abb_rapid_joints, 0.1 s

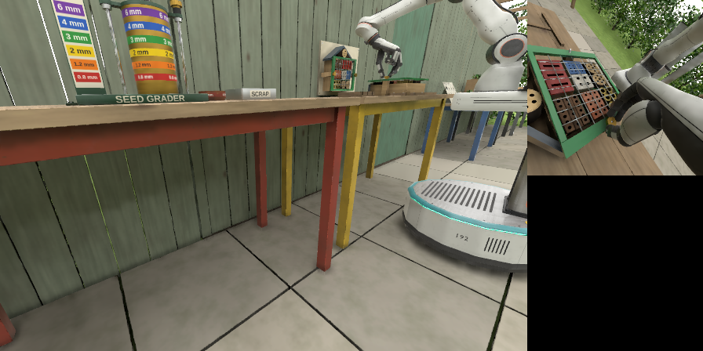R joints -17 31 78 -63 144 114, 527 99 920, -6 -2 -100, -90 -43 6, 17, tips 21 47 176, 34 84 177, 8 85 177, -14 61 79, -31 59 72. Torso joints 399. Base. Camera -27 1587 807, 70 -63 -33, -67 -74 -2
MoveAbsJ [-16.9,31.2,77.9,-62.5,143.8,114.1], vmax, fine, tool0;
g_MoveTo 16.6;
Set_thumb [20.7,46.5,176.3];
Set_index [33.7,84.1,177.3];
Set_middle [8.2,84.9,177.0];
Set_ring [-14.0,61.5,79.3];
Set_little [-31.3,59.2,71.9];
Set_torso [399.2];
Set_base [0.0,0.0,0.0];

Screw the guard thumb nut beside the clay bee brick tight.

MoveAbsJ [-16.9,31.2,78.0,-62.3,143.7,114.1], vmax, fine, tool0;
g_MoveTo 18.8;
Set_thumb [19.7,45.0,176.5];
Set_index [33.8,85.2,177.5];
Set_middle [9.1,86.7,177.2];
Set_ring [-14.0,60.4,79.4];
Set_little [-30.8,59.1,71.9];
